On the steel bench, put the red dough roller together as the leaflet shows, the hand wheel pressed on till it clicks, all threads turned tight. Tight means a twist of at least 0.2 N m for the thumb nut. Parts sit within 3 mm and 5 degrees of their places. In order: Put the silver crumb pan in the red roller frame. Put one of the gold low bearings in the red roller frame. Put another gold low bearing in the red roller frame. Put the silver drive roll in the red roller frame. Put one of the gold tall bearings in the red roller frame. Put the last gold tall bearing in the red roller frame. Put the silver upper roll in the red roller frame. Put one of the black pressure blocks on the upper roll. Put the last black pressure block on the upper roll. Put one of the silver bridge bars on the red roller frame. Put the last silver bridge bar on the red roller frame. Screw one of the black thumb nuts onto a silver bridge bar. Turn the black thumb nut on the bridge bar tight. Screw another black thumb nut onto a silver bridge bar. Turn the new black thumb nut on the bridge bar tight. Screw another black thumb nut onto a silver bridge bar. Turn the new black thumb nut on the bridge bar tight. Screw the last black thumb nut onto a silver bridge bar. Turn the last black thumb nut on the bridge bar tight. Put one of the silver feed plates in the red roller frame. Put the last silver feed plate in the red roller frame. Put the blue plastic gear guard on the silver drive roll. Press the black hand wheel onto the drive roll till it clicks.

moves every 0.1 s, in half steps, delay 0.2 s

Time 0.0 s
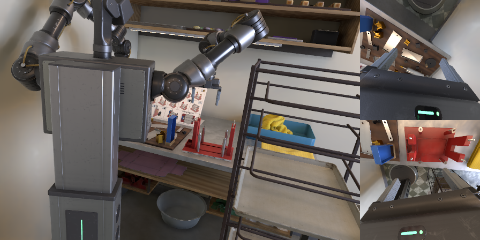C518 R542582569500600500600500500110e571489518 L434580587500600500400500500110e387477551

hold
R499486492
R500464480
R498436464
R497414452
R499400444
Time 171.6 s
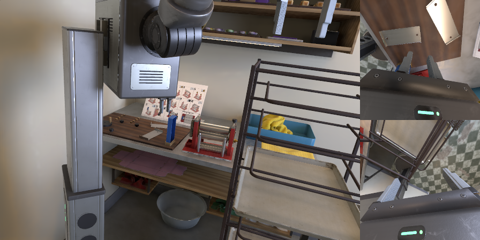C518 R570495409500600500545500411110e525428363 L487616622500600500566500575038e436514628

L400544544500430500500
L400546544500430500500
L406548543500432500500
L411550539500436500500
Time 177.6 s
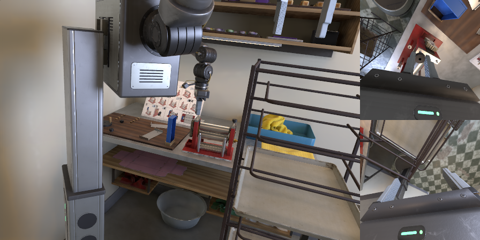C518 R570495410500600500545500411110e525427363 L536599576500600499494501600024e496502612

hold
hold
hold
hold
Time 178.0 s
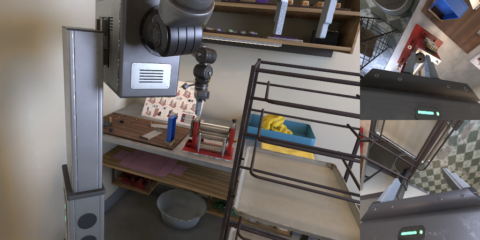C518 R570495409500600500545500411110e525427363 L536599576500600499494501600024e496503612

hold
L500506500502500500500
L500514502
L500516502
L500514500
hold
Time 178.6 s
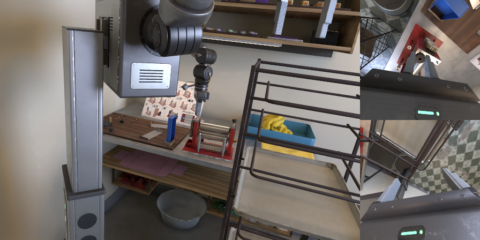C518 R570495409500600500545500411110e525427363 L536600576500600500494500600024e496504612

hold
hold
L500504500
L500508500
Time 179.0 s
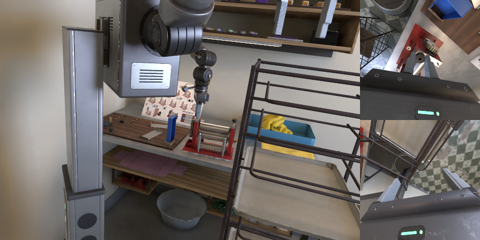C518 R570495409500600500545500411110e525427363 L536602576500600500494500600024e496505612

L498510500
L500510500500508500500
L500506500500548500500e504494498
L498504500500594500500
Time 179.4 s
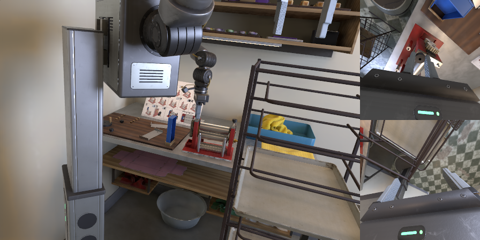C518 R570495409500600500545500411110e525427363 L536603576500600500499500600024e496506612

L498504500500622500500e510480495
L500504500500628502500
L500504500500628502500
L500504502500628500500
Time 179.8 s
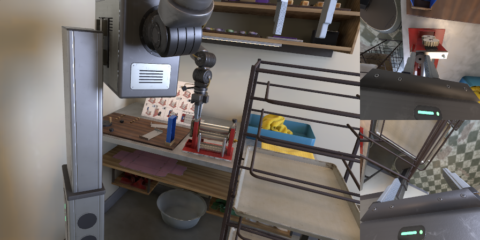C518 R570495409500600500545500411110e525428363 L536604576500600500563500578024e498502611

L500504502500628500500e511478491
L500504502502628500500
L500504502502630500500e506494495
L500504502502630500500
